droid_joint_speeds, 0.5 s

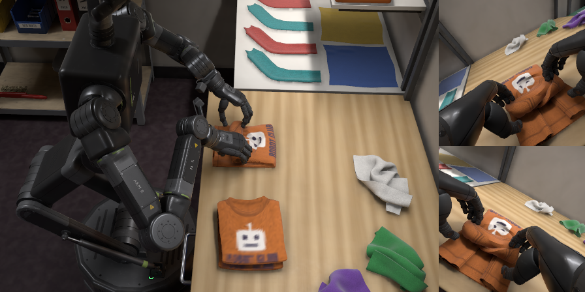R joints 43 39 -61 137 20 -86 75, 377 -62 843, 5 25 -97, 99 9 8, 44, tips 15 17 124, 21 76 125, 4 77 125, -13 77 122, -28 79 109. L joints 34 35 -50 137 18 -88 66, 380 67 844, 6 -26 -96, -99 8 -8, 44, tips 15 -17 124, 21 -76 125, 4 -77 125, -13 -77 122, -27 -79 109. Torso joints 248. Base. Camera 388 -1111 2009, -3 68 -74, 100 5 0

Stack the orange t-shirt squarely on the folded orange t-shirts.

[0.00, 0.00, 0.00, 0.00, 0.02, 0.00, -0.01, 0.54, 0.000, 0.000, 0.000, 0.000, 0.000, 0.000, 0.000, 0.000, 0.000, 0.000, 0.000, 0.000, 0.000, 0.000, 0.000, 0.01, 0.01, -0.02, 0.01, 0.02, 0.00, 0.01, 0.54, 0.000, 0.000, 0.000, 0.000, 0.000, 0.000, 0.000, 0.000, 0.000, 0.000, 0.000, 0.000, 0.000, 0.000, 0.000, 0.001, 0.000, 0.000, 0.000]
